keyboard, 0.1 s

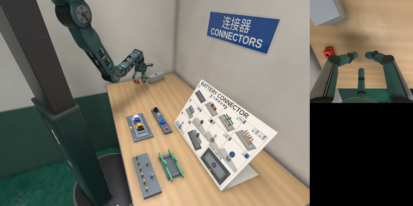R -117 561 1137, -1 100 -1, -16 -1 -99, 39, tips 0 -20 153, 17 10 152, -39 22 152. Base. Camera 1432, -1 56 83, 100 2 0

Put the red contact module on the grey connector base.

> a9 f2 w25 q1
